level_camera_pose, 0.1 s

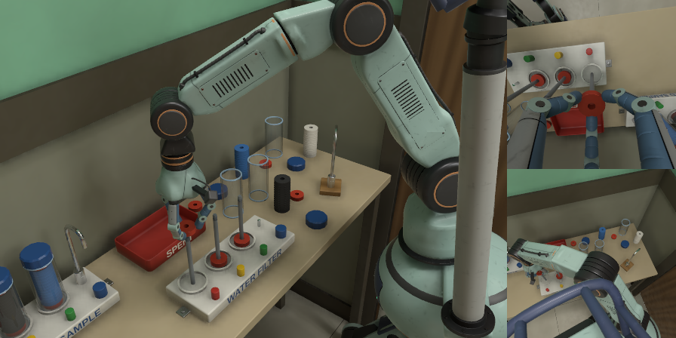R -150 607 738, 0 100 1, -96 0 -27, 34, tips 0 -24 147, 23 12 146, -22 13 146. Base. Camera 1619, -1 54 84, 100 2 0
R463652435500600501404500473034t500500500i500500500m500500500 B500500500

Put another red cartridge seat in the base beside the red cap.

R463652435500600500404500473020t500505499i493497497m506497498
